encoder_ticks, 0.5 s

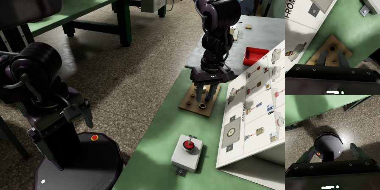R joints -12 -9 -11 120 -30 -113 38, 362 -100 119, 0 0 -100, 0 -100 0, 110. L joints 85 40 -118 69 -59 6 79, 543 317 56, 0 0 -100, -68 -73 0, 34. Torso joints 794. Base. Camera 696 -209 490, -50 59 -63, 79 62 -4
1917,1941,1921,3411,1703,763,2476,110,3012,2506,708,2838,1373,2121,2944,34,794,0,0,2048

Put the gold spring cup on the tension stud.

1917,1941,1921,3411,1703,763,2476,110,2970,2481,707,2792,1404,2121,2934,34,794,0,0,2048
